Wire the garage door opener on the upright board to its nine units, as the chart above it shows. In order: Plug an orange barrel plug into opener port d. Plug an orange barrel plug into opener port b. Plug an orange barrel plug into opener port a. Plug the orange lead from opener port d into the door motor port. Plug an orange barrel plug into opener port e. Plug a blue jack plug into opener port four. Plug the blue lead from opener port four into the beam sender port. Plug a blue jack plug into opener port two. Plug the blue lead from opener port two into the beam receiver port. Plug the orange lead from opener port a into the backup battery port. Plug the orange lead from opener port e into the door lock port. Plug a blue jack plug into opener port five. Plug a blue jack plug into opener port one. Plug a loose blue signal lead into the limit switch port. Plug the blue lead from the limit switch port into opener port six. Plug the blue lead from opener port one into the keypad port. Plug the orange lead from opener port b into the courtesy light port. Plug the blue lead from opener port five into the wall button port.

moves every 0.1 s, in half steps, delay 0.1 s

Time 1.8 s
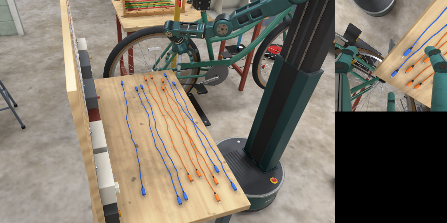C541 R525709591500600500410500456148t500416653i573542653m427542653e572637567

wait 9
R499502498
R495508489499504507500t500506500i495497500m505497500
R490518476495508513500t500512500i490494500m510494500
R487526464492512520500t500511500i490494500m510494500
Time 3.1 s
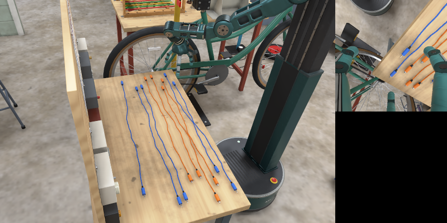C541 R524710589496600499409496458143t500420653i569540653m431540653e572638567

R483528455490516525500t500508500i491495500m509495500
R486526449489518528500t500506500i491495500m509495500
R488522448487520528500t500505500i491495500m509495500
R493518448485520525500t500506500i491495500m509495500
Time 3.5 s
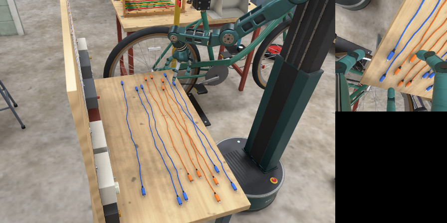C541 R520716579478597493407477470116t500432653i557533653m443533653e580647563

R496514446483518524500t500507500i491495500m509495500
R500508445483518524500t500508500i490494500m510494500
R503500443483520524500t500508500i490494500m510494500
R510494442480520523500t500508500i490494498m510494498
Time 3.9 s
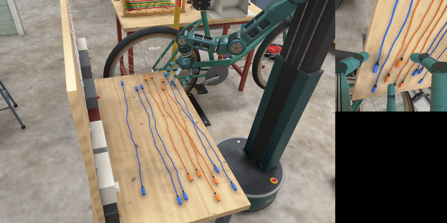C541 R519718566459590487410457488092t500441653i545526653m455526653e590656560

R515490444476518520500t500508499i490494492m510494492
R519484442476518518500t500508500i490494488m510494488
R523480442476518518500t500510498i490494487m510494487
R531474441475518517500t500512492i490494491m510494491
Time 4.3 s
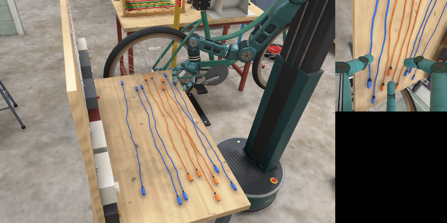C541 R522715553444580479418444510064t500451652i531518643m469518643e603664556

R536468441471516514500t500512489i491495496m509495496
R542462440470514512500t500512487i492495499m508495499
R546456440470514512500t500511491i490494499m510494499
R551450440469514510500t500508495i495497499m505497499
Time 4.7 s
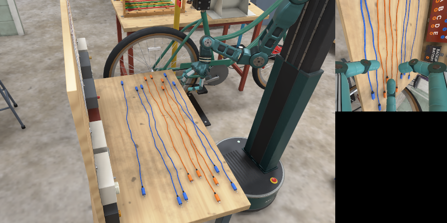C541 R531707540433569472426441532036t500468639i520512637m480512637e618669553

R556448442469512509500t500506499i495497500m505497500
R561446446468508507500t500505500
R560444449469506504500t500504500i498499500m502499500
R556446455472504502500t500506500
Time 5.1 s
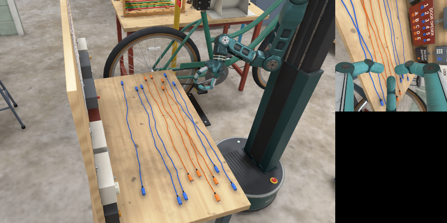C541 R544695527427557463433447552021t500476636i514508637m485508637e635672551

R551452462477504502500t500505500
R540464472483502502500t500505500
R528476480488500499500t500502498i496498497m504498497
R513488489494500501500t500502500i500500499m500500499
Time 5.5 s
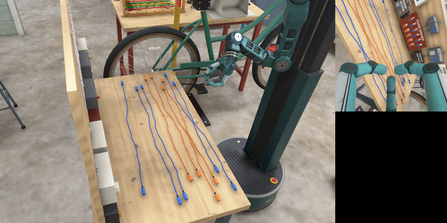C541 R554685520425551457434455561017t500482636i514508636m486508636e646672549

Ri501500501m499500501
hold
hold
hold
B506500499
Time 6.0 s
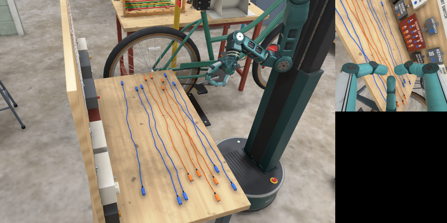C541 R555684519425550456435456562015t500484636i514508637m486508637e648672549

B518500498
B530500497
R491504495 B541500497
B550500496
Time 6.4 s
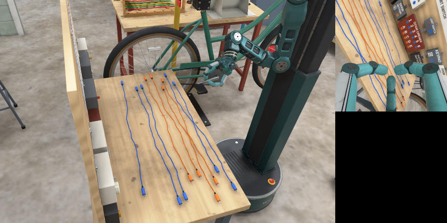C541 R550683517425549456435456562016t500484636i514508637m486508637e641672546

B557500495
B561500494
B563499493
B563499493
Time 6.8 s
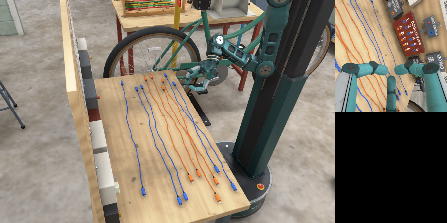C541 R526684507424550458436456563016t500484636i514508637m486508637e619671536

B561500496
B555500497
B547500495
B537500496
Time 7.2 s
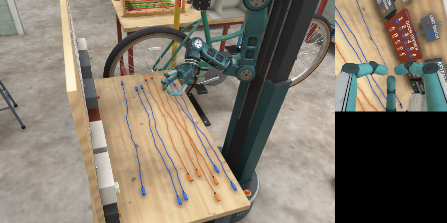C541 R501684498424550459437456564016t500484636i514508637m486508637e595671525

R506496504 B526500498
B514500499
hold
hold
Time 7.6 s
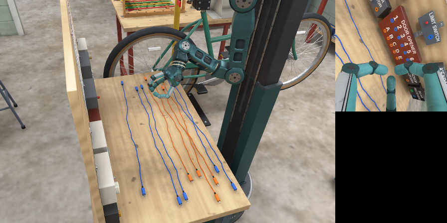C541 R489684493424550460437456565016t500484636i514508637m486508637e583672520

hold
hold
hold
hold
